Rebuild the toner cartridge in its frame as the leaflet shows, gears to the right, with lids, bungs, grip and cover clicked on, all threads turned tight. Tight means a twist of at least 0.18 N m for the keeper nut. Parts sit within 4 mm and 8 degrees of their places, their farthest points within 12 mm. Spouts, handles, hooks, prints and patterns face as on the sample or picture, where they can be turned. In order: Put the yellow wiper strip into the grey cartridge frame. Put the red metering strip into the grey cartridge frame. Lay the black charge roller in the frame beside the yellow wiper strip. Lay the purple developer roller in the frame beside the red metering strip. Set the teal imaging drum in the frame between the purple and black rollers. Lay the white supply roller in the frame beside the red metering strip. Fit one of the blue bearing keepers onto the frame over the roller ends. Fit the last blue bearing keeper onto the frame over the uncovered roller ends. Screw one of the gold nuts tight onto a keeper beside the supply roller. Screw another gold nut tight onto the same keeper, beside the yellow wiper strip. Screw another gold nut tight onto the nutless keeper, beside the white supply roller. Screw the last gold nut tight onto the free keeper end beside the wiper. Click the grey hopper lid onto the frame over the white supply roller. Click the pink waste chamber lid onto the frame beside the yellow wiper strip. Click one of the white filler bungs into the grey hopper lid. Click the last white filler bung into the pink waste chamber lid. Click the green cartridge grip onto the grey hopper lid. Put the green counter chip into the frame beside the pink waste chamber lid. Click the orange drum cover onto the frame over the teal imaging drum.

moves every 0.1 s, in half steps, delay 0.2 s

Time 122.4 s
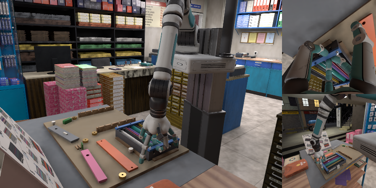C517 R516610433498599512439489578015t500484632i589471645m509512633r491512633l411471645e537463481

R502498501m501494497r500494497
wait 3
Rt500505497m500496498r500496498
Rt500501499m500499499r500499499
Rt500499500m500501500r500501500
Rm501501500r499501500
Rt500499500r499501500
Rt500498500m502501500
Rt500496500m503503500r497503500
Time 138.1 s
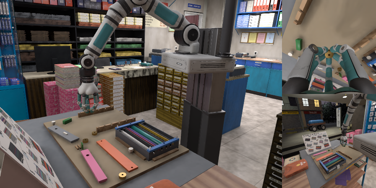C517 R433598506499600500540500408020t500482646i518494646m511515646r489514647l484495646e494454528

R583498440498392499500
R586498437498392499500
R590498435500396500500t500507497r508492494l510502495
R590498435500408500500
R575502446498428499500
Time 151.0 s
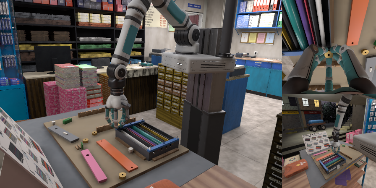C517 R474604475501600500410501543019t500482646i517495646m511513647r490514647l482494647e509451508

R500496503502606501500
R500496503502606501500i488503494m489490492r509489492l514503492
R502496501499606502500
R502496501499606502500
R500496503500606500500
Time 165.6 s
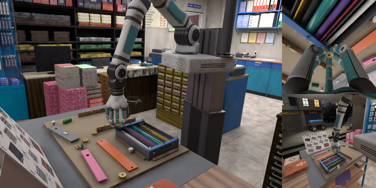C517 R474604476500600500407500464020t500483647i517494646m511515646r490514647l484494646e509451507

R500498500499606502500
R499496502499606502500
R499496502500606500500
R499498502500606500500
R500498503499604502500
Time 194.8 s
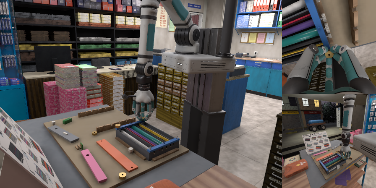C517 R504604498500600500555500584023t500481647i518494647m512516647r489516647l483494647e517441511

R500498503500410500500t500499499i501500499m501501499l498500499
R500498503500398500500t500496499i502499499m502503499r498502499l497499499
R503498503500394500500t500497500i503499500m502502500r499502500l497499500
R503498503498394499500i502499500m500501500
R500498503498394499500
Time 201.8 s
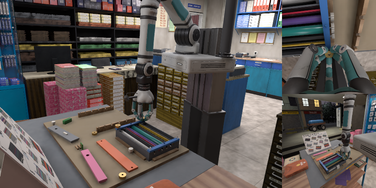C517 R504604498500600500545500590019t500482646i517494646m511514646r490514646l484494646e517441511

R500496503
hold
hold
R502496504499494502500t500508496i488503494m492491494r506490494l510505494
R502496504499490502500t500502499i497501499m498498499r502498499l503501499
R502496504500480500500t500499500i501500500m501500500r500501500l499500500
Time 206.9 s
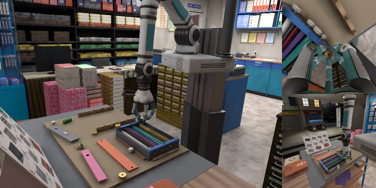C517 R504604498500600500584500554030t500477647i522493647m514519646r487518646l479493647e517441511

R500500503500536500500t500500499i495502500m497496500r503496500l505502500
R502500504500566500500t500502499i498500499m499499499r501499499l502500499
R502500504500592500500t500507497i492502496m495493496r505494496l509502495
R502500504500604500500t500512494i486505491m492488492r508489492l515504491
R502500504500606500500t500514493i482506489m489485490r511485490l519506489
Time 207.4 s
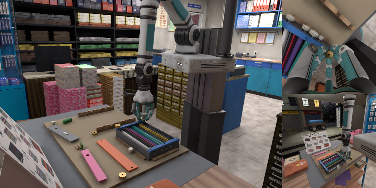C517 R504604498500600500596500527023t500480647i518494648m511515647r489515647l482494648e517441511

R503500503500606500500m490485490r510485490
R503498503500608500500
R502498504500608500500
R502498504500606500500i484506490
R502498504500606500500
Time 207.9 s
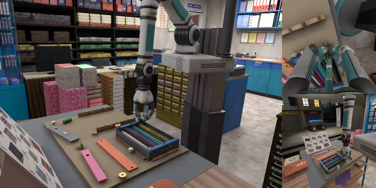C517 R504604498500600499576500435020t500482646i516495646m510515646r490514646l483495646e517441511

R502498504500606500500
R502498501500606500500
R502498501500608500500
R500498503500608500500
R500498503500606500500
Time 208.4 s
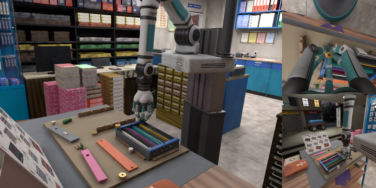C517 R504604498500600500488500401020t500482646i516495646m510515646r490515646l484495646e517441511

R500498503500606500500
R500498503500608500500m491484490r508485490
R500498503500608500500
R503498503500606500500
R503498503499606502500
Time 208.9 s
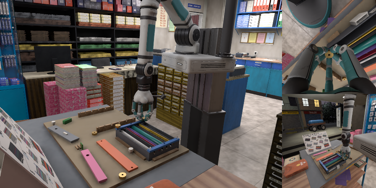C517 R504604498500600500410500455020t500482646i517495646m510515646r490514646l484495646e517441511

R500498503499606502500
R500498503500606500500
R500498503500608500500
R500498503500608500500
R500498503500606500500
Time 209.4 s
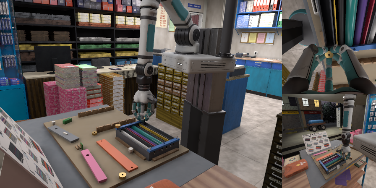C517 R504604498500600500413500550019t500482646i517495646m510515646r490514646l484495646e517441511

R500498503500606500500
R500496503499606502500
R503496503499606502500
R503498503500606500500
R502498501500606500500m491485490r506485491l517505490
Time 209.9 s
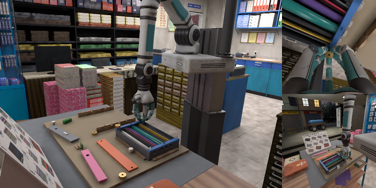C517 R504604498500600500494500600020t500482646i517495646m511514646r490514646l484495646e517441511

R500496503500580500500t500511495i486507492m491488492r503486493l515503492
R500496503500538500500t500509496i490508494m491491494r500487495l512499494
Rt500510494i488511492m489491492r500484493l515498492
Rt500511494i487512491m488490491r501482492l517498491
Rt500513493i485513490m486489490r503481490l519499490
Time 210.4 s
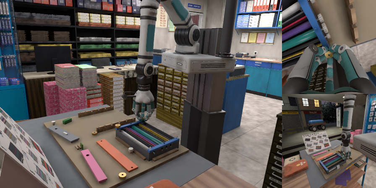C517 R504604498500600500564500577020t500482647i516491646m513512646r492516646l483498646e517441511

Rr503481490l519499489
Rl519498489
Ri486513490r502481490
hold
hold
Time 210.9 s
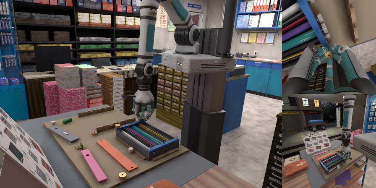C517 R504604499500600500564500577019t500482646i516493646m512513646r492516646l483497646e517441511

R502494501500498500500t500509495i489508493m491492493r503487493l514500493
R502494501500492500500t500503498i497503498m497498498r501496498l504500498
R502496501500480500500t500499500i501500500m501500500r500501500l499500500
R500496503500466500500
R500494503500438500500t500499500i501500500m501500500r499500500
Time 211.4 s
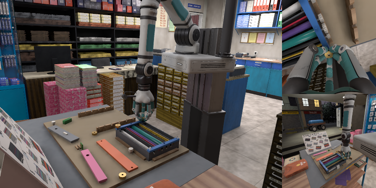C517 R504604498500600500561500579020t500482646i516493646m512514646r491516646l482496646e517441511

R500496503500412500500r500500499l500500499
R503498503500398500500t500497499i503499499m502502499r498502499l498500499
R502498504500392500500t500497500i502499500l498500499
R500498503500392500500t500498500i502498500m501501500r499502500
R500498503498392499500i502499500m500501500l499499500
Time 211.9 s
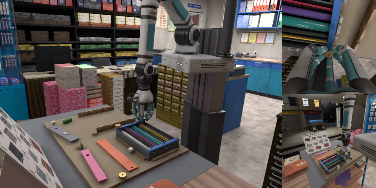C517 R504604498500600500503500600025t500480646i518493646m513515646r489518646l480495646e517441511

R502498501498392499500i502500500m499502501r499500501l499499500
R502498501499386502500t500499500i502501500l500498500
R502500501499386502500
R502500504500390500500r499500500
R500498503500392500500i500501500
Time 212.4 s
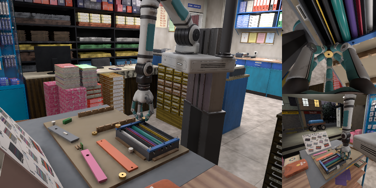C517 R504604498500600500424500565029t500478646i521492646m514517646r488519646l478494646e517441511

R500498503500392500500
R502498501500392500500
R503498503500392500500
R502498501500390500500
R500498503500390500500
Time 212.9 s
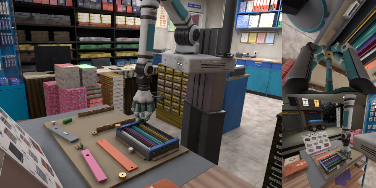C517 R504604498500600500408500460030t500477646i522493646m513518646r487519646l479493646e517441511

R500498503500392500500
R502498504500392500500
R503498503500392500500
R502498501500396500500
R500498503500432500500
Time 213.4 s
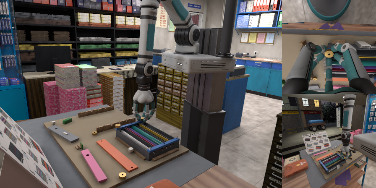C517 R504604498500600500485500401030t500477646i522493646m513518646r487519646l479493646e517441511

R500498503500474500500
hold
hold
hold
hold
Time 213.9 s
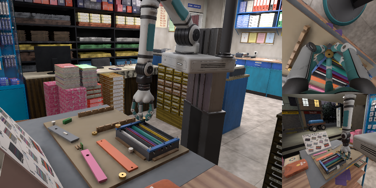C517 R504604498500600500535500406030t500477646i522493646m513518646r487519646l479493646e517441511

R500500503
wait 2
R503500503
hold
Rt500501500m499499500r500499500
R500498503499502502500t500505500i496501500m497496500r502496500l503501500
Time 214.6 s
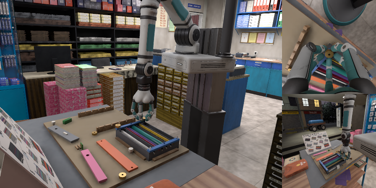C517 R504604498500600500535500406030t500477646i522493646m513518646r487519646l479493646e517441511

R500498503499508502500
R500498503498520499500t500505500i496501500m497496500r503496500l504501500
R502498501498532499500t500505500i496502500m500500499r503496500l504501500
R502500501500548500500t500499500i496502500r501500500l504501500
R502500501500562500500t500499499i500501500m500501499r499500499l504502500
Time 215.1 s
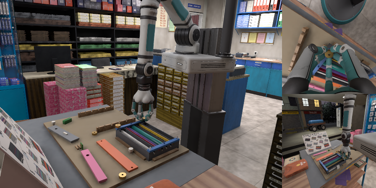C517 R504604498500600500525500403023t500481647i518494647m512516647r489516647l482494646e517441511

R502500501500570500500t500506497i494503496m495494497r503493496l504501497
R500498503500572500500t500511495i488506493m491488494r508487493l511503493
R502498501500570500500t500515493i481509489m488484490r512483490l518503489
R502498501500570500500i482510489m486485489r510484490l518501490
R502498501500572500500i483512489m485488490r508484490l518499491
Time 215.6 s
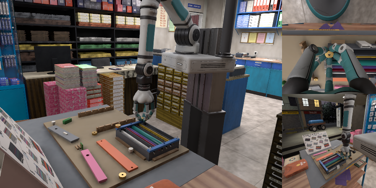C517 R504604499500600500467500406020t500483646i517490647m513513646r491515646l483498646e517441511

R502498501500572500500i484513489m483489490r506484490l517497491
R502498501500572500500i484514489
R502498501500570500500m481490489r504483490l517496491
R502498501499556502500i486515490m480490489r503481491l516496492
R502498501499538502500t500514492i488516491m480491489r501480490l517495492
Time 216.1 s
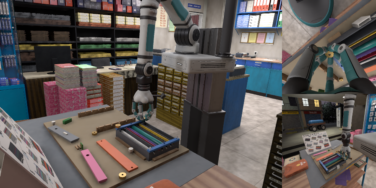C517 R504604499500600500417500445020t500482647i514489646m515512646r495516646l484498645e517441511

R500498503500528500500i490518491r500479490l518493491
R500498503500500500500m480493490r499478490l518491492
Ri491519492m479494490r498477490l519490492
Ri491520492r498477490l519490492
hold
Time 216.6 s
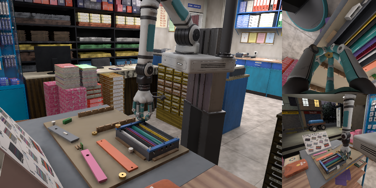C517 R504604498500600500407500462018t500483646i513489645m513511646r495516646l483499645e517441511

hold
Ri490517491m484491490r500478489l518494491
Rt500507497i494505496m493495496r502491496l509499496
Rt500499500i500499500m500499500r500500501l500501500
Ri501500500m500501500r499500500l499500500
Rr498500500
Rt500500499i501501500m499502500r498500500l500498500
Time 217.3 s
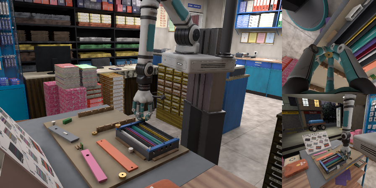C517 R504604499500600500407500462021t500481647i514487646m513512646r495518646l481498646e517441511

Rt500499500i502501500m500502500r498501500l499498500
Rt500495500i507500500m503505500r495504500l495497500
Rt500494500i509502500m503505500r492504500l494495500
Rt500496499i507503500m502504500r493502500l497496500
Rr496500500
R502486501500498500500i501502500r498499500
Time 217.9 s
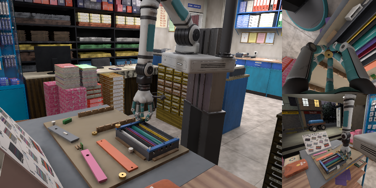C517 R504604498500600500407500463032t500475647i521489646m515518646r489521646l476494646e517441511

R501466498500494500500m500501500
R497458476499482502500
R489464443500468500500
R484478412500456500500i500501500
R480490398500446500500
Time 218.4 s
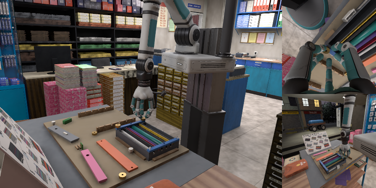C517 R504598495499600500411499454034t500475646i523491646m515519646r486520646l476493646e521437513

R479498392500440500500
R479498392498436499500
R478498394498432499500
R478496394499430502500
R479498392499428502500
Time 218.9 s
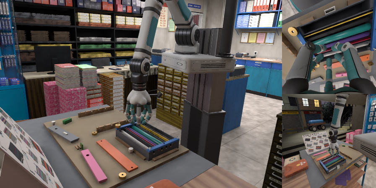C517 R498596466500600500447500415034t500475646i523492646m515520646r486520646l476493646e525441504

R479498392498428499500
R479498392498428499500
R479496392499428502500
R481496394499428502500
R479498395499432502500
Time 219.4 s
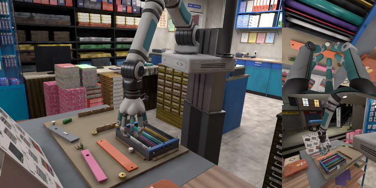C517 R492596436501600500511500401034t500475646i523492646m515520646r486520646l476493646e525453493

R479506395497436500500
R478516397497440500500
R482538413499446502500
R488562440499454502500
R495564469497466500500
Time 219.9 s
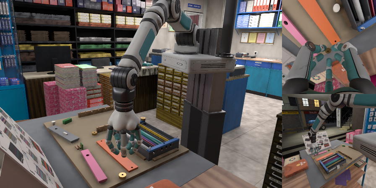C517 R487599408500600500566500425034t500475646i523492646m515520646r486520646l476493646e525473482

R498548490497482500500
R500526500499492502500
R500512503
R502504501
R500500503497500500500
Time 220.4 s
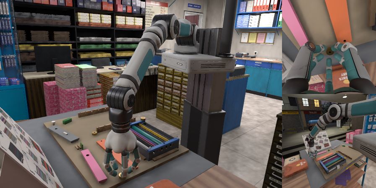C517 R485612401500600500581500441034t500475646i523492646m515520646r486520646l476493646e524493478

hold
hold
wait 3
R503496503
hold
hold
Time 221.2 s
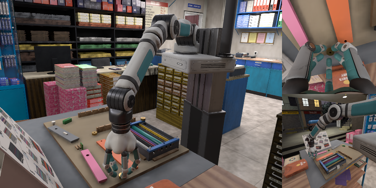C517 R485613401500600499581500441034t500475646i523492646m515520646r486520646l476493646e524493478

hold
R506504502502498501500
R510512501503498500500
R510516501
R503514503
hold
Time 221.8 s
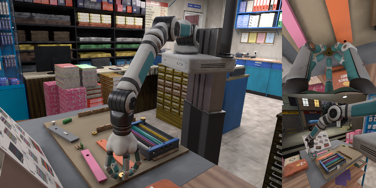C517 R486615401500600501581500442034t500475646i523492646m515520646r486520646l476493646e525495478

R502500504
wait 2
Rm499500500r500499500l501500500
Rt500503500i497501500m497497500r502496500l504501500
hold
Rt500504500i496501500m497497500r503496500l505501500
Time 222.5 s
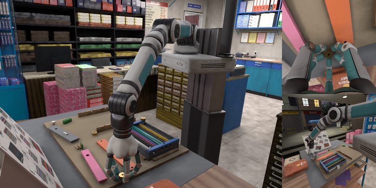C517 R487616401500600501581500442034t500475646i523492646m515520646r486520646l476493646e525497477

Rt500504500i496501500m497496500r503496500l505501500
Ri496501500l505502500
Rt500504501i496502500m497496500r503496500l502501500
Rt500499501i501500500m500500499r503496500l500500499
Rt500501499i496501498m497496497r502497498l505502497
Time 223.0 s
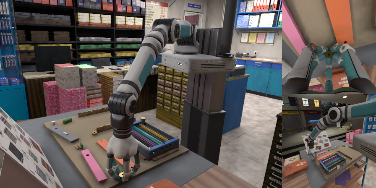C517 R487616401500600501581500442023t500480646i519494646m511516647r489515647l482494647e525497477

Rt500505497i492503496m494492495r505494495l510503495
Rt500508496i489504494m493490494r506492494l512504494
R500494503m493491495
R500488503500498500500
R502470504499488502500
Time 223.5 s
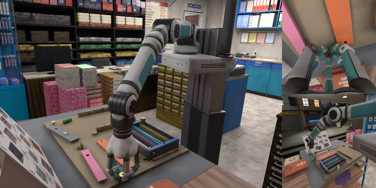C517 R487616401500600501581500442020t500481646i518494646m511514646r490513646l483494646e525497477

R506452508499474502500i490502495
R515430516500446500500r506493495
R528424532500422500500
R542436547500408500500
R553458561500400500500
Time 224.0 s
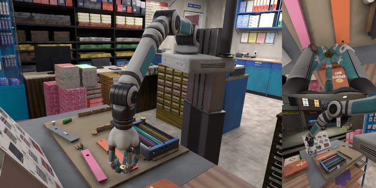C517 R488607403500600500592500461019t500481646i518494646m511514646r490513646l483494646e526486478

R559480567500398500500
R560492568500400500500
R563498570501406498500
R560498568501416498500
R542506549500442500500
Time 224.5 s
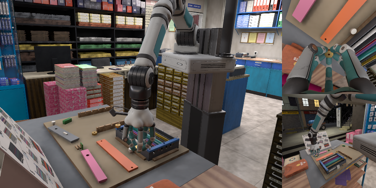C517 R501598417499600499588501548019t500481646i518494646m511514646r490513646l483494646e531462484

R523512528500468500500t500507496m494492495l511502495
R509512511
R503506505501496498500
hold
R502496504
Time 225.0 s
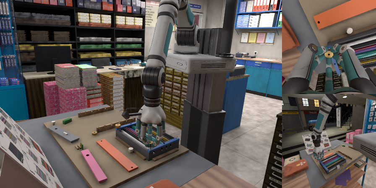C517 R511600428500600499557501582019t500481646i518494646m511514646r490513646l483494646e535456486

hold
hold
R502498501
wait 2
Ri489501495r506494495
hold
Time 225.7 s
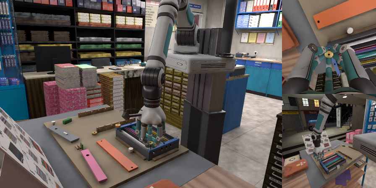C517 R511600428500600500557500582019t500481646i518494646m511514646r490513646l483494646e535456486

R500502503
R502506504
R502510504
R503510503
R502510501
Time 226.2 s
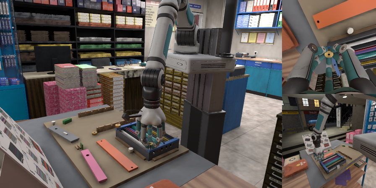C517 R511602428500600500557500582019t500481646i518493646m511514646r490513646l483494646e534457485

R500508503
R500504503
hold
hold
R500502503499502502500t500508496i487503494m492491494r507491495l513503494
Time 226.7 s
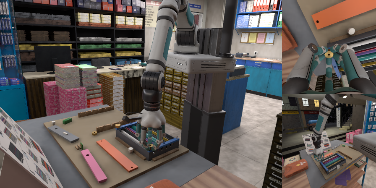C517 R511604428500600500557500582019t500481646i518494646m511514646r490513646l483494646e534459484

R500502503499508502500t500509495i487503493m491490493r507491494l513503493
R500502503500522500500l514503493
R502502501500538500500
R502502504500564500500i487502493
R502502504500590500500
R500502503500604497500
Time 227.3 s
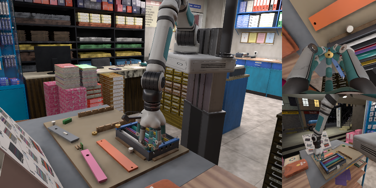C517 R511604428500600500569501572019t500482645i517494646m510514646r490513646l483494646e534459484

R502502504498608499500
R502502504500608500500
R502500504501606498500
R502500504501606498500
R502502504500606500500
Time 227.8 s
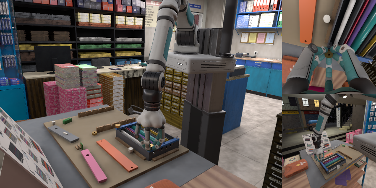C517 R511604428500600499600500490019t500482645i517494646m510514646r490513646l483494646e534458484

R502502504500608500500
R502500504501608498500
R503500505501606498500
R503502505500606500500
R503500505500608500500
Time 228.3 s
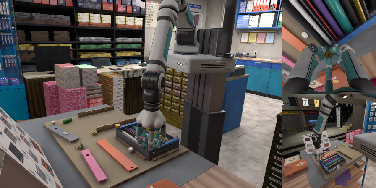C517 R511604428500600499548499412019t500482645i517494646m510514646r490513646l483494646e534459484

R503500505500608500500
R503500505501606498500
R503500505500606497500
R502500504498606499500
R502500504500606500500
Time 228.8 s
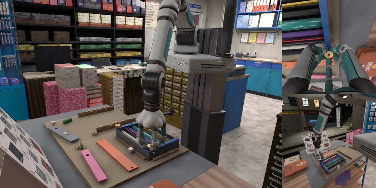C517 R511604428500600500454500411019t500482645i517494646m510514646r490513646l483494647e534459484

R503500503500606500500
R503500503500606500500
R503500503500606500500
R503500503498606499500
R503500503498606499500
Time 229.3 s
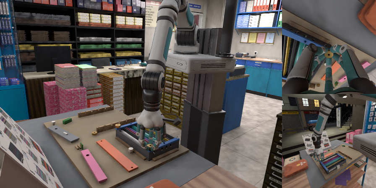C517 R511604428500600500401500489019t500482645i517494646m510514646r490513646l483494647e534459484

R503500503500606500500
R503500503500604500500i487501493r508492494
R502500501500604500500
R502500501500606500500
R502500501500606500500
